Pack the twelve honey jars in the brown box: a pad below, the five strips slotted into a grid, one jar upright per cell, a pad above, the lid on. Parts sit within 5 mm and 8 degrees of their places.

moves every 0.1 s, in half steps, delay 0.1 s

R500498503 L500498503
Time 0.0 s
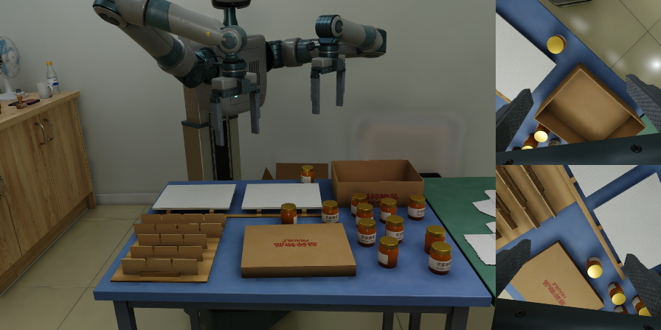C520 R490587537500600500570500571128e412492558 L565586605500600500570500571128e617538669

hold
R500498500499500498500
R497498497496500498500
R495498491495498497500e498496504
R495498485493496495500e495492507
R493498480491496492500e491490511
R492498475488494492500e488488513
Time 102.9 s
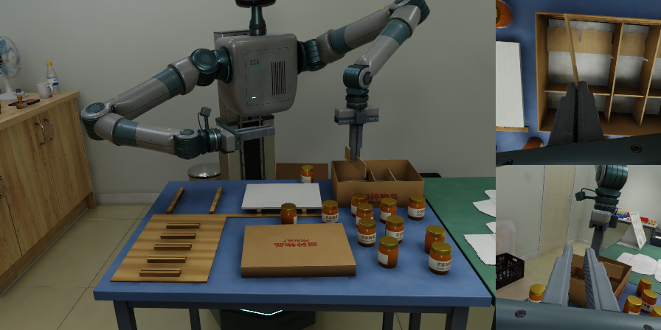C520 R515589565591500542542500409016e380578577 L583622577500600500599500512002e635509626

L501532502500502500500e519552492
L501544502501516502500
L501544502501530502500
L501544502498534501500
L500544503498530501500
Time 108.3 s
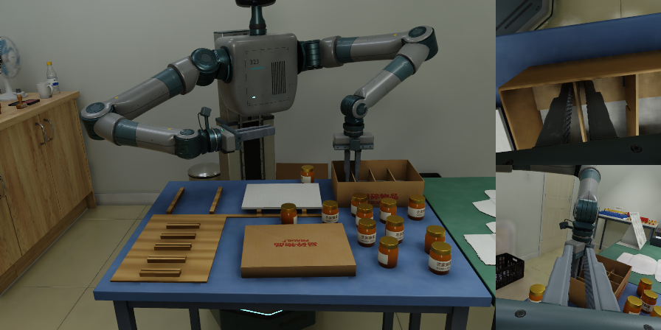C520 R516589565591500542542500409016e380578577 L584649592500600501600501493018e647537629

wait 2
L500502503
L501502502
L500502500
L502502496
L499502493
L500502487
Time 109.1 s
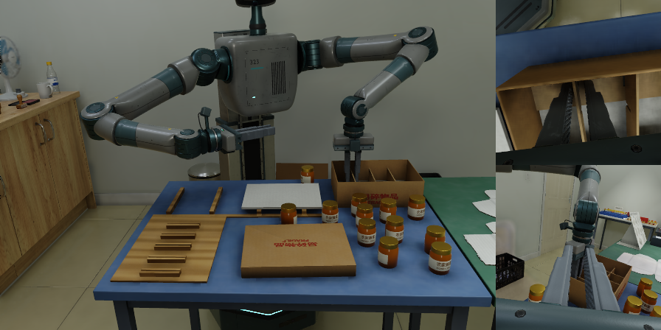C520 R516589565591500542542500409016e380578577 L584650592500600501600500493018e647538628

L498502486
L498502486
L498502486
L498500486
L500502487
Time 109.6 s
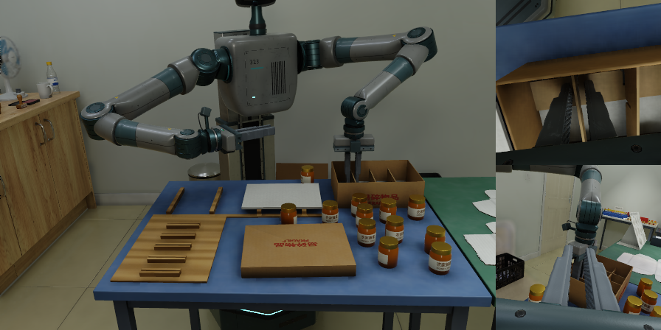C520 R516589565591500542542500409016e380578577 L584650589500600501600500493018e646538627

L499502490
hold
L500502497
hold
hold
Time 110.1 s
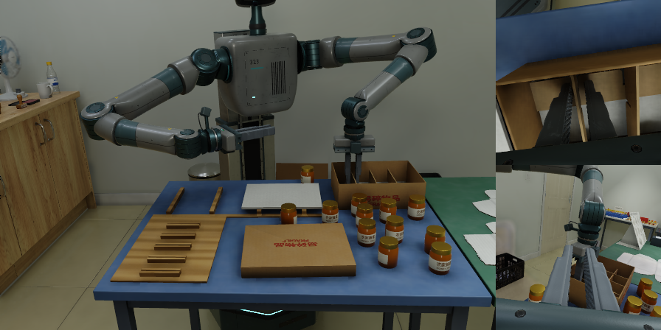C520 R516589565591500542542500409016e380578577 L583650587500600501600500493018e645538626

R503500503 L500498500
R510502505494500502500 L500484500
R521506506488500508500 L500462500
R536512509478498514500 L501424502
R550516510469498519500 L501390504
R560520512461496522500 L502366506e509412535
